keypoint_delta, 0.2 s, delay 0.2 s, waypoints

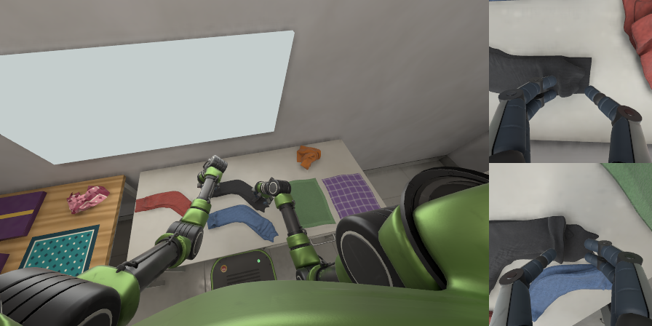R 92 891 343, 0 100 1, 82 0 -57, 42, tips 0 -30 145, 12 29 146, -12 29 146. L -196 890 408, 0 100 1, -99 0 -16, 42, tips 0 30 145, 12 -29 147, -12 -29 147. Base. Head -11 57. Camera 1750, 0 84 54, 100 0 0

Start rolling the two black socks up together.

R504476498500500500500500500t500499500i500500500m500500500 L496478500496500499504500501t500500500i500500500m500500500 B500499500
